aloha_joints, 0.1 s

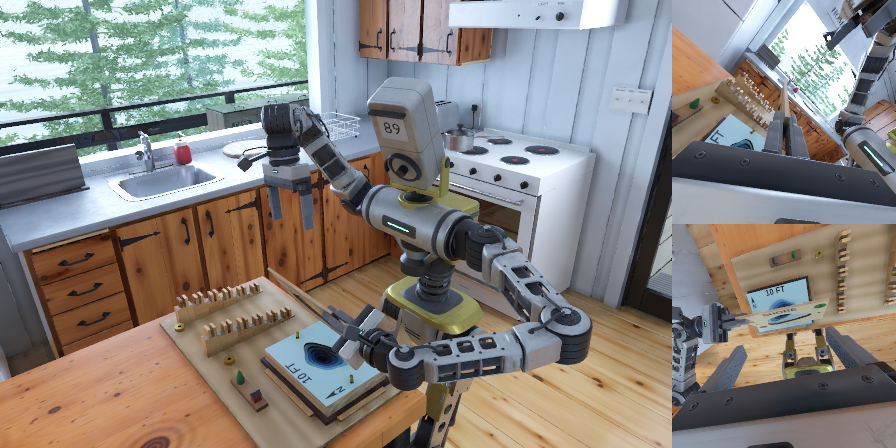R joints 145 6 -118 62 -30 96 -132, 426 -12 392, 3 14 -99, 0 -99 -14, 110. L joints 83 65 -90 100 0 55 -67, 438 126 226, 0 -100 0, -86 0 51, 6. Torso joints 443. Base. Camera 927 770 802, -56 -71 -42, -77 63 -3
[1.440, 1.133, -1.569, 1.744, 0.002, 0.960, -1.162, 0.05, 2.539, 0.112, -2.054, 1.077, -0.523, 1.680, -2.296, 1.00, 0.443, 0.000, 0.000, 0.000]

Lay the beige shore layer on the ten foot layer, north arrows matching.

[1.422, 1.103, -1.608, 1.649, 0.035, 1.026, -0.999, 0.00, 2.539, 0.113, -2.054, 1.077, -0.523, 1.681, -2.295, 1.00, 0.443, 0.000, 0.000, 0.000]
